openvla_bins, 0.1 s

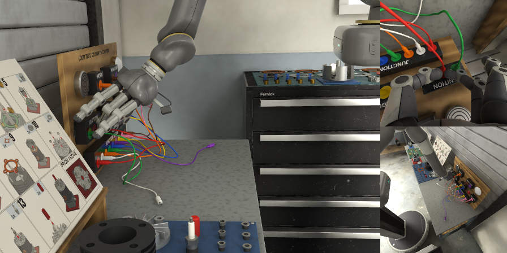R -216 4 1067, -65 76 -2, -11 -12 -99, 3, tips 0 -15 159, 30 96 176, 0 11 161, -30 95 177. Base. Camera 411, -3 -97 -24

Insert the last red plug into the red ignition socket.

127 128 127 128 128 128 0 128 128 128 128 128 128 128 128 128 128 128 128 128 128 128
